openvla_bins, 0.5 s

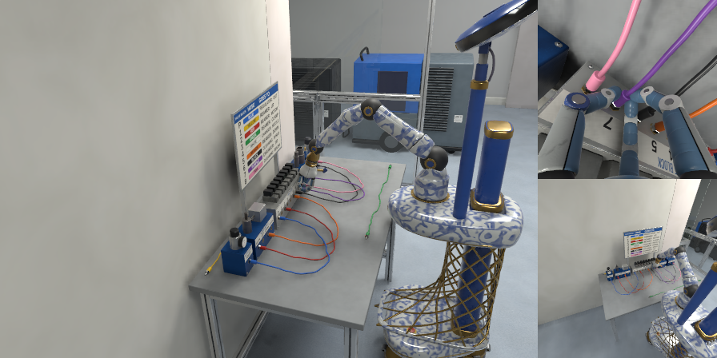R 175 50 2218, -21 82 54, -22 50 -84, 7, tips 0 -17 147, 9 6 145, -1 6 142. Base. Camera 1928, -7 -89 -45

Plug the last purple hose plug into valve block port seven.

136 129 126 128 128 128 57 128 128 128 128 128 128 128 128 128 128 128 128
